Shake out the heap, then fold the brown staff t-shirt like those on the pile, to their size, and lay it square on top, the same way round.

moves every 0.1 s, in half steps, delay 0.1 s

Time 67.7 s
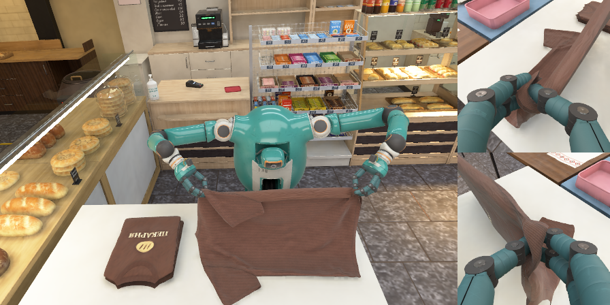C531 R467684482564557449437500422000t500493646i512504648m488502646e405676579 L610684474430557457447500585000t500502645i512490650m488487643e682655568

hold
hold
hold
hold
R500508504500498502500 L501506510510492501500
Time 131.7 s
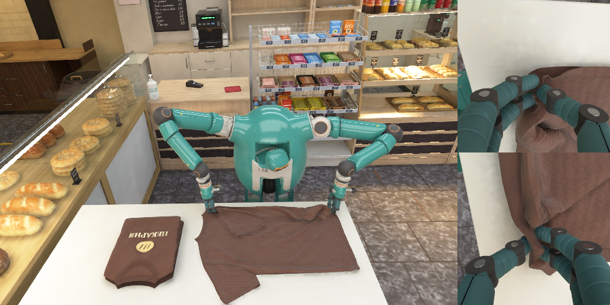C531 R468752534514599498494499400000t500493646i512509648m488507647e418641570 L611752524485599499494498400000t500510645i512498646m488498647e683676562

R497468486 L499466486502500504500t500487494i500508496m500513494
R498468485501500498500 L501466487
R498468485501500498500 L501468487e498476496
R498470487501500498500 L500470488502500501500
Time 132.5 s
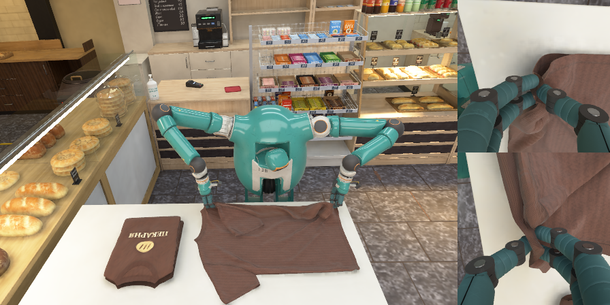C531 R467742530517599499494500400000t500493646i512509648m488507647e416641575 L611742520483599501494500400000t500511645i512497646m488497648e682670561

R500500500
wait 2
R497472477498500496500 L500472477497500505500
R494442456493500491500 L500442453495498509500
R493430449493500491500 L501430444495498509500
R494432452493500491500 L500432446497500510500
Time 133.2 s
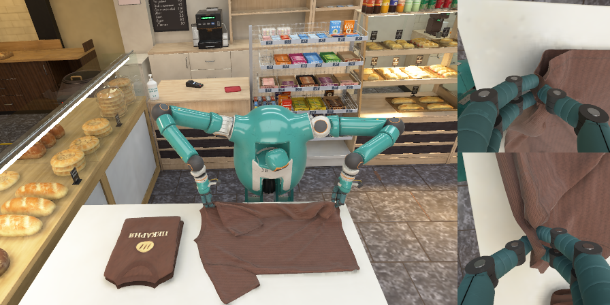C531 R466734524521598496494498400000t500493646i512509648m488507647e415641579 L611734514479598498495497400000t500511645i512497646m488497648e682667561

R494430448493500491500 L500432446496500511500
R493432449495500490500 L500432446494500510500
R493432449495500490500 L500432446495500509500
R493432449493502491500 L500432446495500509500
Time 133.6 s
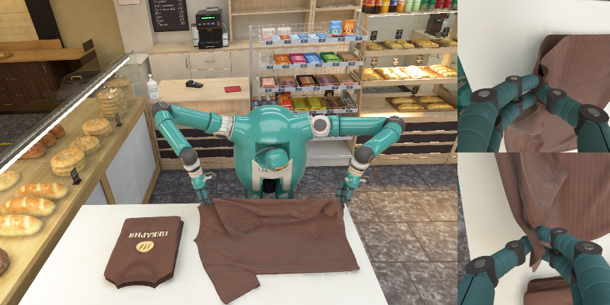C531 R465719513528596492493494400000t500493646i512509648m488507647e415639580 L611719502472596495495493400000t500511645i512497646m488497648e681665557

R495432446492502493500 L499434443492498509500
R496434441491500495500e511486481 L498434441490498508500
R497434440490500494500 L499436439491498507500
R495434439490502494500 L498436438491498507500
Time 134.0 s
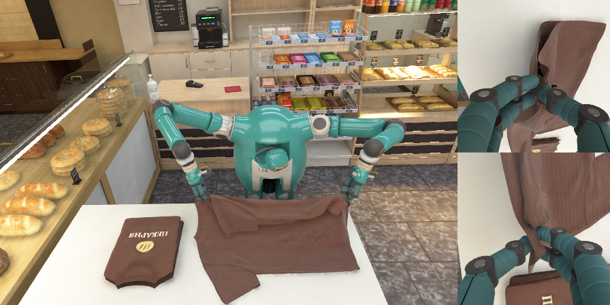C531 R464705501532594487492489401000t500493646i512509648m488507647e418636576 L611705490466593490496488401000t500511645i512497646m488497648e678667550

R495432439490502494500 L497432440491498507500
R496436441490502494500 L497434440491498507500
R496434441490502494500 L498436438490498508500
R494434440491500495500 L499436439490498508500
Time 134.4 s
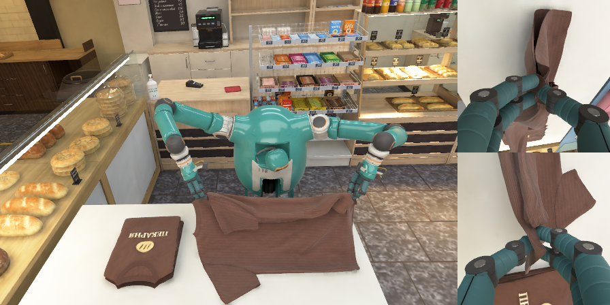C531 R464690487537591479490482402000t500493646i512509648m488507647e423632571 L610690476461591484498481402000t500511645i512497646m488497648e673667541

R495434439489500496500 L498434441490498505500
R496440444489502496500e522494467 L496440444490498505500e480492479
R497462466e513500478 L497464466
L500486488
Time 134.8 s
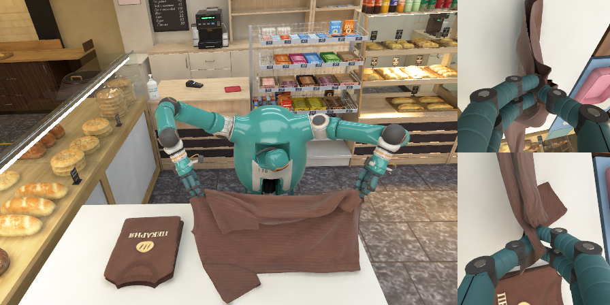C531 R463677475540588473489475404000t500493646i512509648m488507647e428630564 L609677464457587477500475403000t500511645i512497646m488497648e667664533

hold
hold
R500500500
hold
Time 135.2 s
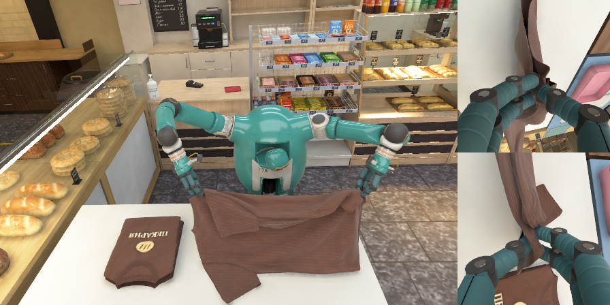C531 R463676474540588473489475404000t500493646i512509648m488507647e428630564 L609676463457587477500475403000t500511645i512497646m488497648e666663533

L500500500
hold
hold
E498499
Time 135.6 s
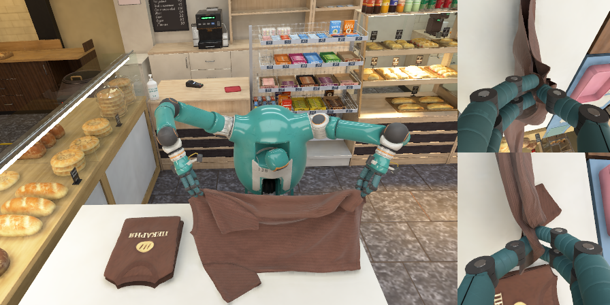C531 R463676474540588472489475404000t500493646i512509648m488507647e428630564 L609676463457587477500475403000t500511645i512497646m488497648e667663533

E483486
E455461
E422432
E399411
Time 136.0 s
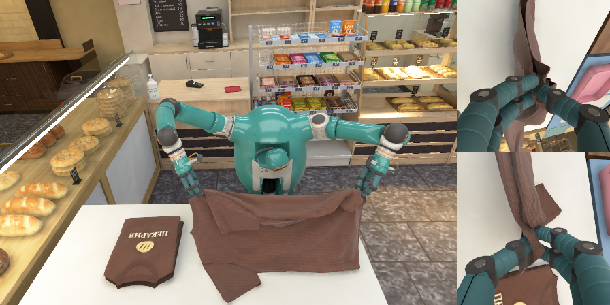C531 R463676474540588472489475404000t500493646i512509648m488507647e428630564 L609676463457587477500475403000t500511645i512497646m488497648e667663533

E393406
E408420
E440447
hold
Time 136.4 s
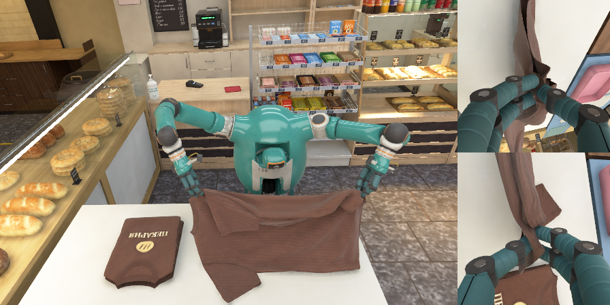C531 R463676474540588472489475404000t500493646i512509648m488507647e428630564 L609676463457587477500475403000t500511645i512497646m488497648e667663533

hold
hold
hold
hold
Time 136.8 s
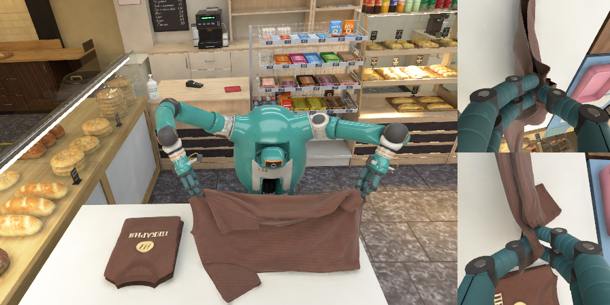C531 R463676474540588472489475404000t500493646i512509648m488507647e428630564 L609676463457587477500475403000t500511645i512497646m488497648e667663533

hold
hold
hold
R496500500 L506500500
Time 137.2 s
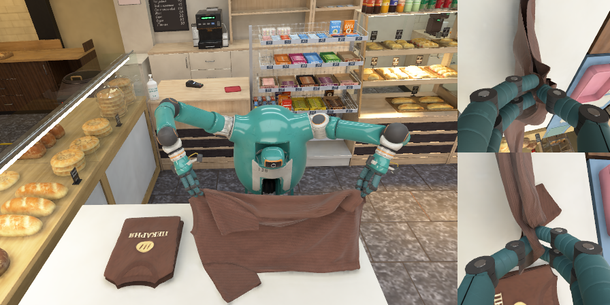C531 R463676474540588472489475404000t500493646i512509648m488507647e428630564 L609676463457587477500475403000t500511645i512497646m488497648e667663533

R492500500 L510500499
R490500501 L514500499
R492498500 L512500499
L508500500
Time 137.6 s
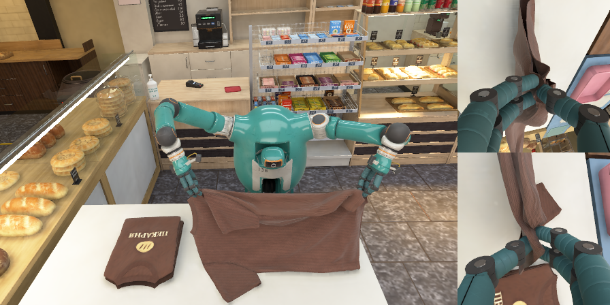C531 R461676474540588472489475404000t500493646i512509648m488507647e428630564 L611676463457587477500474403000t500511645i512497646m488497648e667663534

R498500500
hold
hold
hold
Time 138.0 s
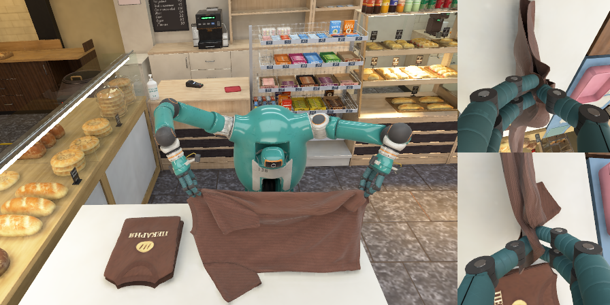C531 R461676474540588472489475404000t500493646i512509648m488507647e428630564 L612676463457587477500475403000t500511645i512497646m488497648e667663534

hold
hold
hold
R500442502 L500440500
R502392502e519486489 L500392500
